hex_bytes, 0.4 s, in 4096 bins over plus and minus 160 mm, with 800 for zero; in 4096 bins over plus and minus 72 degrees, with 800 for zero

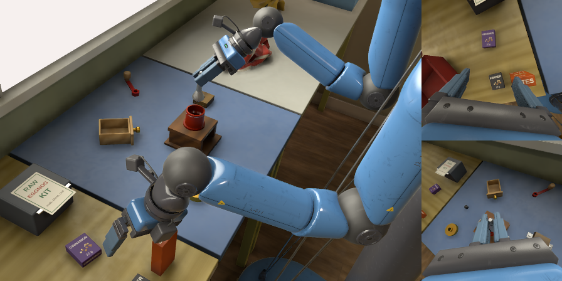R 42 612 960, -69 71 -16, -23 0 97, 14. L -64 670 480, -36 93 8, 79 26 55, 94. Base. Camera 813, 8 65 76, 99 -11 0

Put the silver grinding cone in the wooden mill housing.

82971685E800800800FFF800800800800800800000800800800
